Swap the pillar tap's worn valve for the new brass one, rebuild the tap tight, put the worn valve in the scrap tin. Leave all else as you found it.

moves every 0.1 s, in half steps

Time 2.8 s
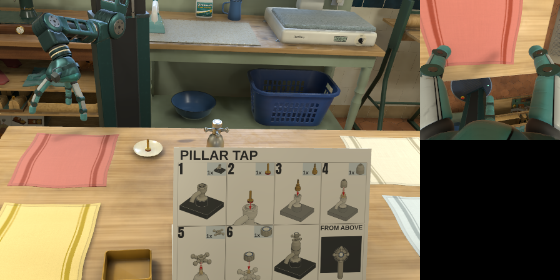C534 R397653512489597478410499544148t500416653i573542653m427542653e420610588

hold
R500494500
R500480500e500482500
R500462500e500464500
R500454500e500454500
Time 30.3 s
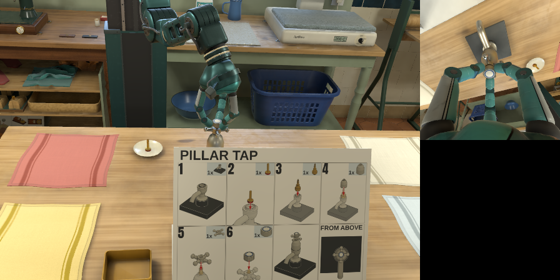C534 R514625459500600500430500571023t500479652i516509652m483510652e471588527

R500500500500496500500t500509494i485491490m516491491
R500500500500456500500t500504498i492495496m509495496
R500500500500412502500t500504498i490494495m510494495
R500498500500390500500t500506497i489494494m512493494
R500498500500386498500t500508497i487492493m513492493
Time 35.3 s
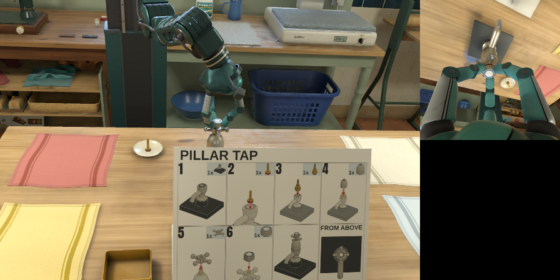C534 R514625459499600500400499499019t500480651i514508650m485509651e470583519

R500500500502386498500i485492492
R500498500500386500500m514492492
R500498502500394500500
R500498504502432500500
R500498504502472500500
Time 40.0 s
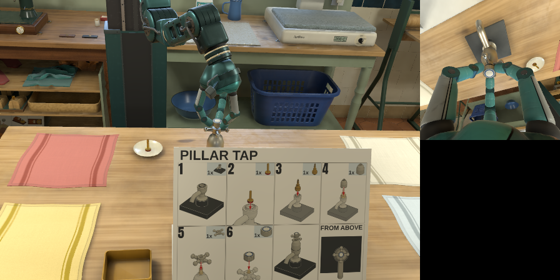C534 R514625459500600500430500572021t500479651i516509652m484509652e472588527

R500500502500456500500t500511495i486492492m515491491
R500500500500414500500t500507497i489494495m511494494
R500500500500390500500t500509496i489493494m511494494
R500498500500386500500t500510496i487492493m513493493
R500498500502386500500t500512495i485491491m515492492
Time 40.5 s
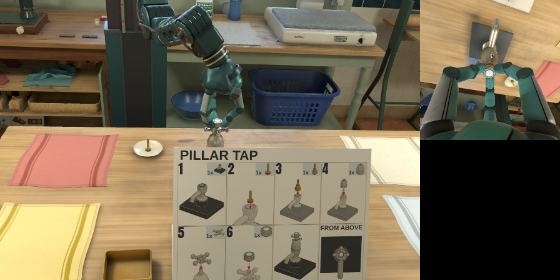C534 R514625459499600499400499509020t500480651i515509651m486508651e470584520

R502498500502386500500t500512494i484491490m515491491
R502498500502386498500
R502498502502394498500
R502498502500432498500
R502498504500472500500
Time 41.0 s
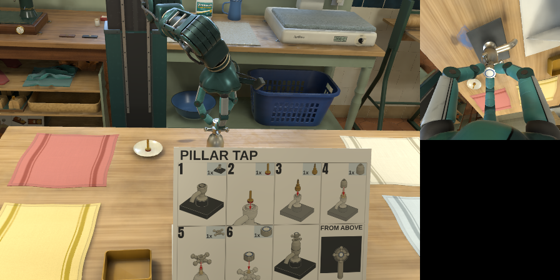C534 R514625459501600500431501428019t500481651i515509651m486508651e475568507

hold
hold
R500498502500500500500
hold
hold
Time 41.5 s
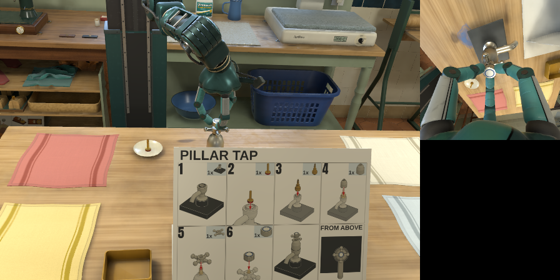C534 R513625459501600501434501425019t500481651i516509651m486508651e475567507

hold
R502498504t500510496i486492493m513493493
R504498504498508502500t500504498i494496497m506497497
R504498504498542502500t500499500i501500500m499500500
R504500504498580502500t500499500
R502500502500602500500t500499500i501500500
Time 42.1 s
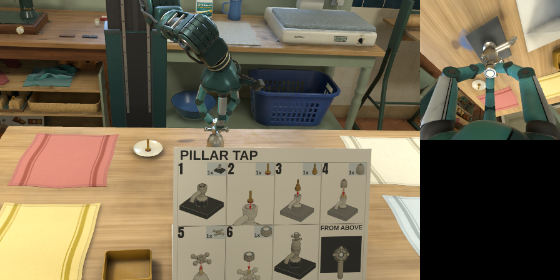C534 R514624459500600500416500446023t500480651i517510652m484509652e473573510

R500500502500606500500m501500499
R500500500500606500500t500501500
R500500500498606500500t500501500
R500500500498606500500i498499499
R500500500498598500500i497498499
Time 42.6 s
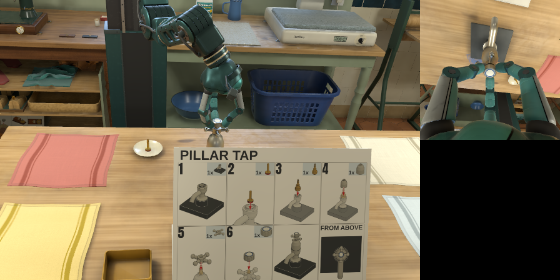C534 R514624460500600501407499536023t500479651i518510652m484509651e470586523

R502500500498564500500t500508497i489493495m510494496
R500500500498528500500t500515493i481489489m518490489
R500500500
R500500500500494500500t500511495i485491492m514492492
R500498500500456500500i485491492
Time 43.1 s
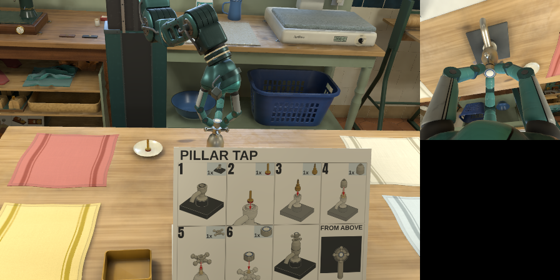C534 R514624460500600500420500561019t500481651i516509651m486508650e471588526

R500498500500414500500t500511495
R500496500500390500500t500513494i483490490m515491491
R500496500500386498500t500514493i481489488m518490489
R500494500500386498500t500515492i480488487m519489488
R502494500500394498500
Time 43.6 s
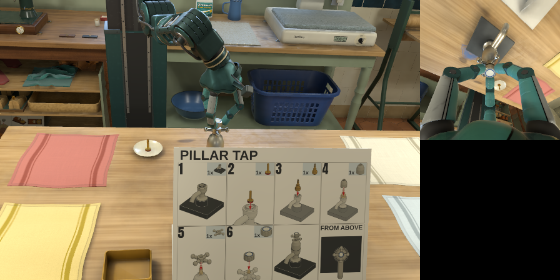C534 R514624459500600500403500475018t500481651i516509651m486508650e471579515

R502494502500430500500i480488488
R502496502
R502498502502496500500
hold
hold
